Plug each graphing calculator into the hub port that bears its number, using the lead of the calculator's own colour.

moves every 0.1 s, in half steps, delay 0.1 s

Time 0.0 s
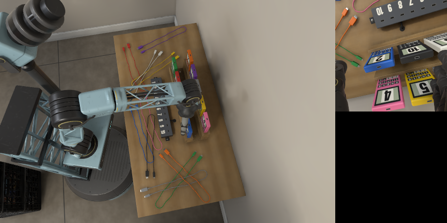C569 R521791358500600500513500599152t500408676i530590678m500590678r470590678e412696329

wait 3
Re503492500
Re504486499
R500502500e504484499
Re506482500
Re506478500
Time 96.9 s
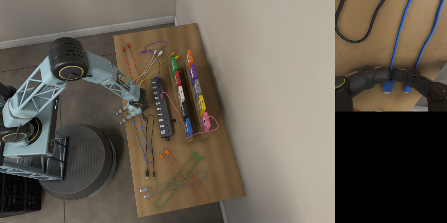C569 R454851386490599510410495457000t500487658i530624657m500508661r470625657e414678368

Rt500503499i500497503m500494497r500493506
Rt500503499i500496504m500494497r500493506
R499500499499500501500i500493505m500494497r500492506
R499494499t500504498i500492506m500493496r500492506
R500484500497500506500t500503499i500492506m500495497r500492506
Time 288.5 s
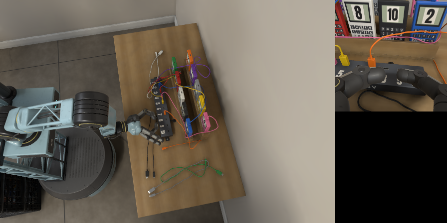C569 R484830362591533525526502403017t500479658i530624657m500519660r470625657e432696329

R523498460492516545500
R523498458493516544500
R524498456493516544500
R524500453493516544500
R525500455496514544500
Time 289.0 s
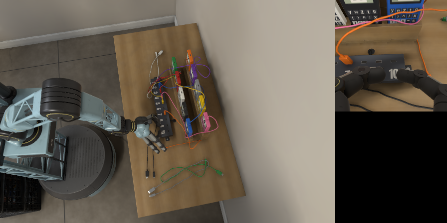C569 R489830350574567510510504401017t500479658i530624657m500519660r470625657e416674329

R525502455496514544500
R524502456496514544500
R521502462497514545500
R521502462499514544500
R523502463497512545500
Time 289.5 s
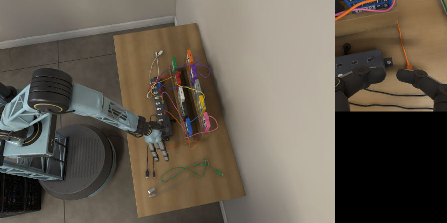C569 R495831338543590502495504400017t500479658i530624657m500519660r470625657e409667333

R523504466494512545500e534532551
R520508469494512545500e544546541
R517512469494510542500e549556530
R516522476494508534500e548558520
R511530483496506524500
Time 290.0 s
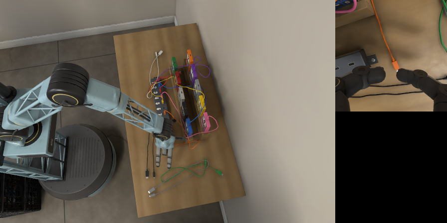C569 R499832330505600497484498401017t500479658i530624657m500519660r470625657e418676343

R506536489496502513500
R501530493499500504500
R499518499
hold
hold
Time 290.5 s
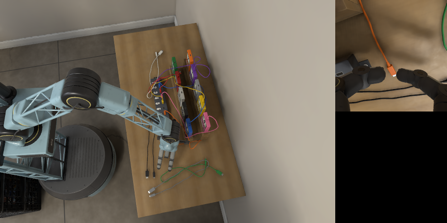C569 R500839328496600496482495402017t500479658i530624657m500519660r470625657e426686344

R496520496
R492540492
R494546494
R499534499
R500524500
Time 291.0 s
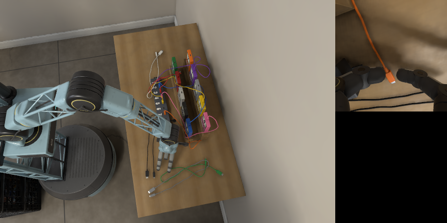C569 R499847327496600496482495402017t500479658i530624657m500519660r470625657e428689343

R499516499
R499510499
R499506499
R499506499
R499508499
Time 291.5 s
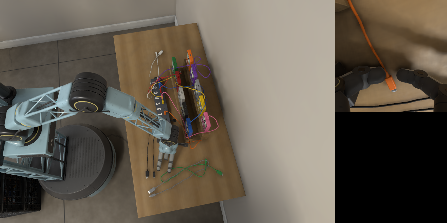C569 R499850327496600496482495402016t500479657i530624657m500519660r470625657e430692343

Rt500500501
R500506497
hold
Rt500500502
Rt500499502m500498500
Rm500495500
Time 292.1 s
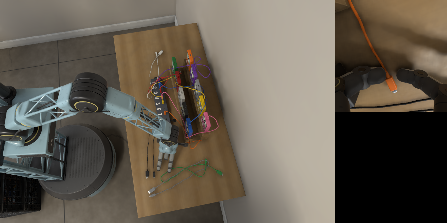C569 R499850327496600496482495402016t500480657i530624657m500519660r470625657e430692343

Rt500499501m500495500
Rm500495500
Rm500495500
Rm500495500
Rm500495500
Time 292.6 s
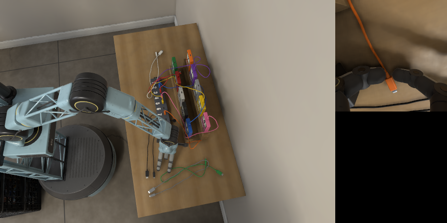C569 R499850327496600496482495402009t500479656i530624657m500511660r470625657e430692343

Rm500495500
Rm500495500
Rm500495500
Rt500502501i500499500m500497498r500499501
Rt500505500i500496503m500494496r500493506
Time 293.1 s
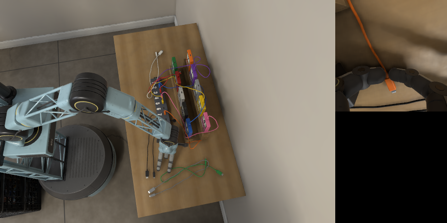C569 R499850327496600496482495402003t500479656i530624657m500505661r470625657e430692343

R499504499t500507498i500493506m500492494
R499498499497500500500t500506499i500493506r500492506
R499490499494500500500i500493505r500492506
R500482500490500501500i500493505m500494497r500492506
R501476501486500503500t500503500m500496499r500492505
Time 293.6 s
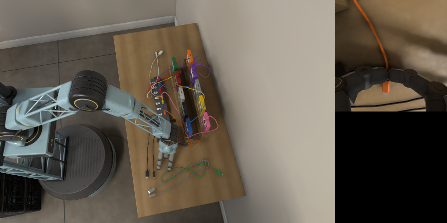C569 R499849326496600493482493402000t500483657i530612668m500503659r470614665e430692345

R500474503484500504500t500502500i500497502m500497499r500492505
R500474503484500504500t500503499i500499500m500496498r500494504
R500484500490500501500t500503499r500494503
Ri500499500r500496502
R501500499i500496502m500495498
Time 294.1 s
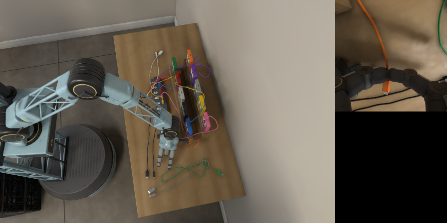C569 R499843327494598482482482403000t500483657i530608669m500503660r470603672e427690356

hold
Ri500496502
Ri500506496r500506497
Ri500506496
Ri500506496r500506496
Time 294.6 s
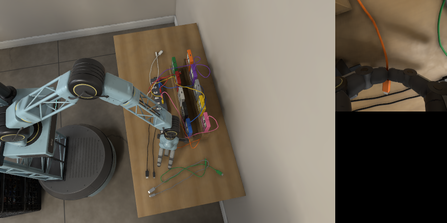C569 R499843326494598482483481403000t500483658i530607670m500503660r470605671e427691356

Ri500506496r500506496
Ri500506496r500506496
Ri500506496r500506496
Ri500506496r500506496
Ri500505496r500506496
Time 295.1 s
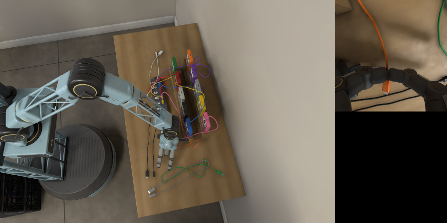C569 R499843326494598482483481403000t500483658i530617663m500503660r470615665e427691356

hold
hold
R493474499
R487444499
R484410501
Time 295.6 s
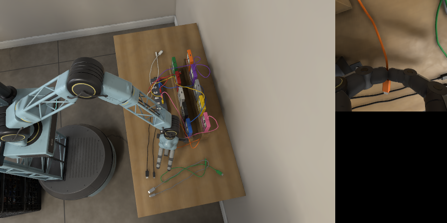C569 R499840326494598482483481403000t500483658i530620660m500503660r470619662e426689356

R483390503e445430496
R484380507499500501500e438428494
R484378513499498501500
R489380520500496497500
R492378525500496492500
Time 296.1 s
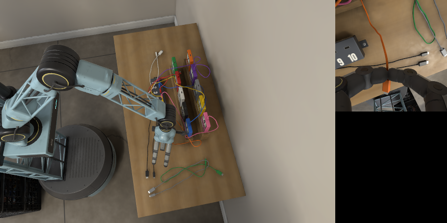C569 R494810329495598482483481403000t500483658i530620660m500503660r470619662e411671356

R493380530501494487500
R494382537501492484500
R499386541501492482500
R500388545503492480500
R504390549503490477500
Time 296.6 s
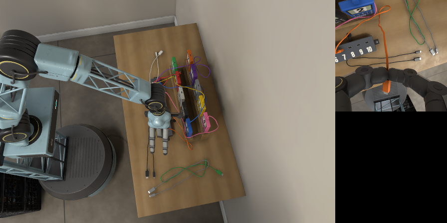C569 R493778338511598483487485402000t500483658i530620660m500503660r470619662e388653356

R507394555501488476500
R508402565503486475500
R514410574506486472500
R518420581506484469500
R523430588507482467500
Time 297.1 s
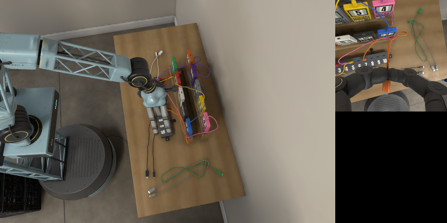C569 R496750355537592489496490401000t500483658i530620660m500503660r470619662e367643353

R527442595507482467500
R530452598507482467500
R533466603508482466500
R534476607510482467500
R535484609511482469500
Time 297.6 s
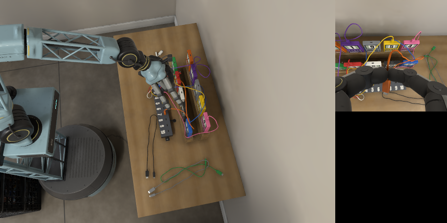C569 R505737382563577502510495401000t500483658i530620660m500503660r470619662e358640354

R538492606510482470500
R535500595508484472500
R531502585508486475500
R527504575508488475500
R525508568510490476500
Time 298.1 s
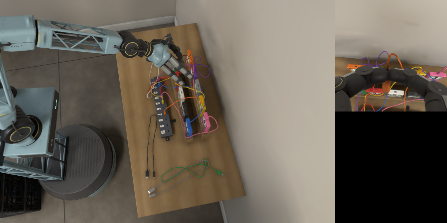C569 R515734408579559518524498403000t500483658i530620660m500503660r470619662e361643365

R524512566508490477500
R527514564508490475500
R530520575511488469500
R533530586514486463500e535558598
R533544583516488459500e554568588
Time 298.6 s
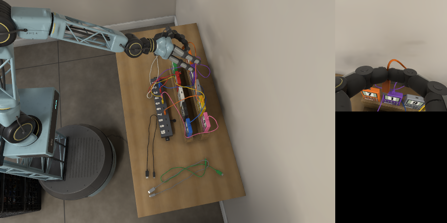C569 R523737429588536531534499406000t500483658i530620660m500503660r470619662e365651385

R530556572516490456500e575574569
R523570557516490456500e593580551
R520584542516492459500e606590538
R517600534514494466500e616594517
R514612525511496475500e624596494
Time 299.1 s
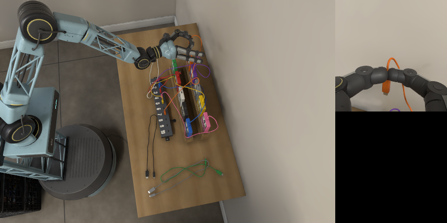C569 R530754446591498542541496409000t500483658i530620660m500503660r470619662e385671401

R513606513508498483500e605588492
R511592503
R504574501
R501554499
R501534496i500503498r500502498
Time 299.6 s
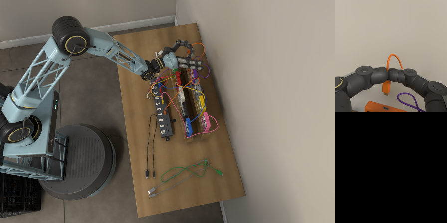C569 R532777450590487542542495409000t500483658i530620660m500503660r470620661e406691402

R501516499r500502498
R501514501i500503497r500502498
Ri500503497
Rr500502498
Ri500501499r500502498
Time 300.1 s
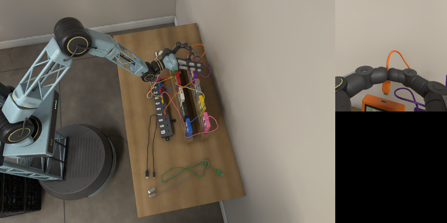C569 R532779449590487542542492409000t500483658i530625657m500503660r470622660e408693403

R501504501
R501496501
R501494501
R503496500507498501500
hold
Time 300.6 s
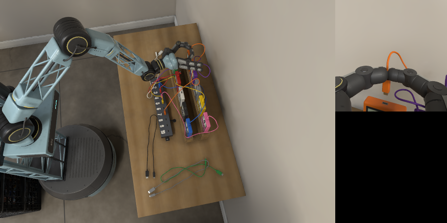C569 R532778449590487542542494409000t500483658i530625656m500503660r470622660e407692402

R503502500
R501508501
R501516501
R501518501
R501514501
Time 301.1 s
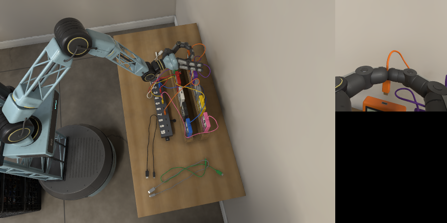C569 R533779449590487542542494409000t500483658i530625656m500503660r470622659e408693402

R501512501507498501500r500502498
hold
Rr500502498
Rr500502498
hold
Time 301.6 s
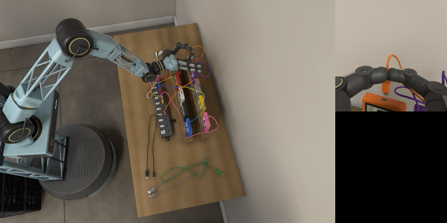C569 R533781449590487543542495409000t500483658i530625656m500503660r470623659e409694402

Rr500502498
R500498503503500500500
R500488503503502500500
R500482503503506500500
R500484503501514499500r500502498
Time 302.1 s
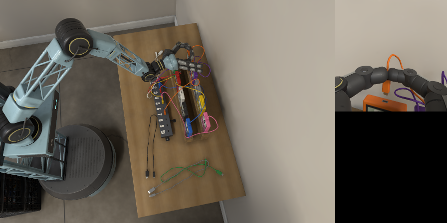C569 R533779449590487541541496409000t500483658i530625656m500503660r470623658e408694402

R497494503499522499500e479502527
R497502503500524500500r500502498
R497506503500522500500
R500512497
R500514500r500502498
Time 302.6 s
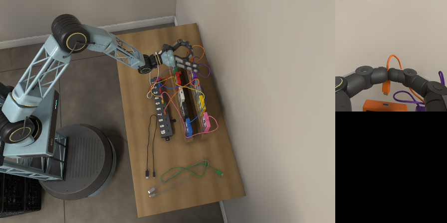C569 R532779450596486525524496403000t500483658i530625656m500503660r470622659e404694407

R501506499501502499500
R500502500
R499500501500500500500
hold
R499500499
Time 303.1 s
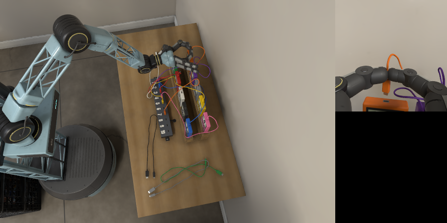C569 R533780450596486524523496403000t500483658i530625656m500503660r470621660e405696409

R493508496
R489512494
R494510497
R503508500
R508508500
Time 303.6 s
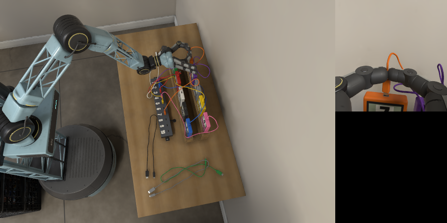C569 R531782449596486524524496403000t500483658i530625656m500503660r470621660e405696409

R508506500
R504504501
R500504500
R500504500
hold
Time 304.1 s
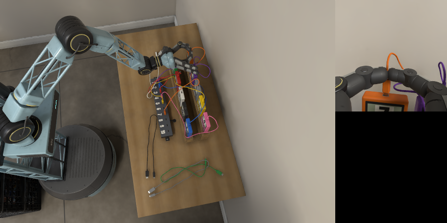C569 R533783449596486524523496403000t500483658i530625656m500503660r470621660e406698409

R500504500499500501500
hold
hold
hold
R496504499499510499500
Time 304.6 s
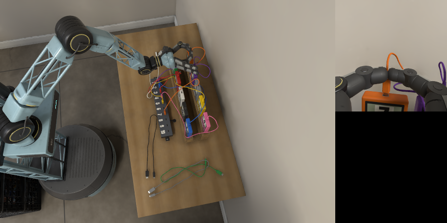C569 R533784449596486524523496403000t500483658i530625656m500503660r470621660e406698409

R493506499497520500500
R492514500497522500500
R494520497497518500500e490522527
R497526497497512500500
R497530497t500502499
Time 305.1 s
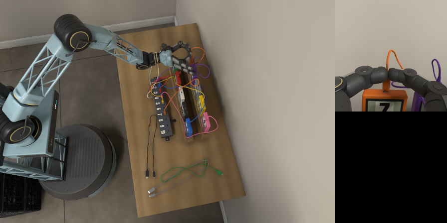C569 R531784449598486510509494401000t500482658i530625656m500503661r470621660e404700413

R501532496499502501500
R501538496
hold
R497532494
R494518494
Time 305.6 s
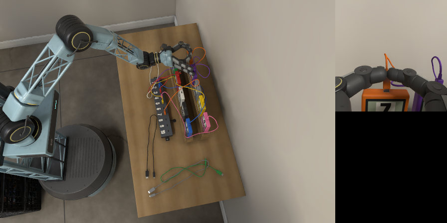C569 R532786449598484509508495400000t500481660i530625656m500503661r470621660e404703415

R494508494t500502498
R494506494
Rt500503498
R497508497
hold
